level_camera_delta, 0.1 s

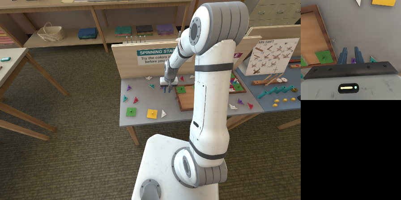R 120 657 494, 1 100 -1, -100 1 -3, 22. Base. Camera 736, 0 84 54, 100 0 0

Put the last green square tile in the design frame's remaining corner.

R449500474500500501500 B500500500
